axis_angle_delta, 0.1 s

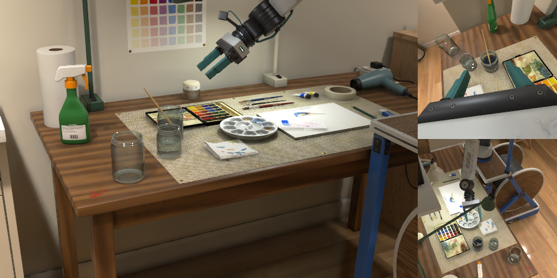R 607 634 944, 13 77 -62, 99 -16 0, 80. Camera -721 1260 1332, 83 -40 -38, -43 -90 1

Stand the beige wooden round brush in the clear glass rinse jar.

done
